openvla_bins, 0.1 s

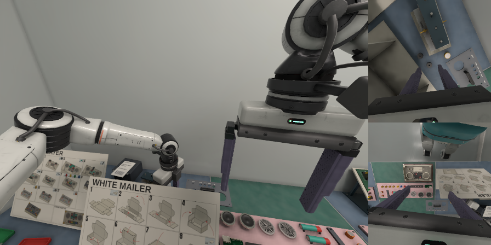R 149 130 240, 0 92 38, -95 -12 28, 128. L -55 315 539, 0 92 38, 56 -32 76, 56. Base. Camera 1390, 0 -93 -38

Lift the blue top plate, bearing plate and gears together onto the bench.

128 128 128 128 128 128 255 119 112 131 128 121 125 111 128 128 128
